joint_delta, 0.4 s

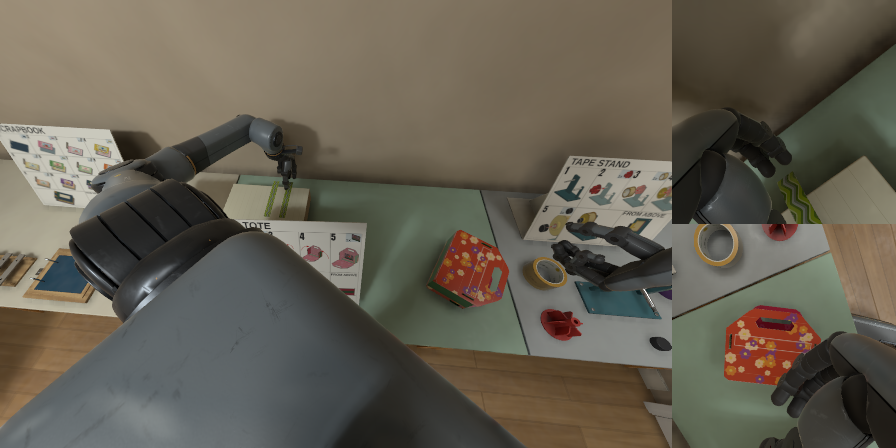R joints 58 91 -62 111 -69 58 -36, 517 -170 371, 39 81 -44, -20 -39 -90, 28, tips 17 24 123, 26 69 125, 6 69 124, -13 40 67. L joints -9 65 -1 76 -118 62 -158, 417 538 96, -31 -22 -93, -75 -54 38, 66, tips 17 -5 124, 27 -88 125, 6 -88 124, -13 -40 67. Torso joints 823. Base. Head 40 60. Camera 101 43 740, 38 32 -87, 64 -77 0

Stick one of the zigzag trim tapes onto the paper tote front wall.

R500500500500500500500501t500500500i500500500r500500500 L521462482458474474481501t500501500i500500500m500500500r500500500 B500500500 E500500
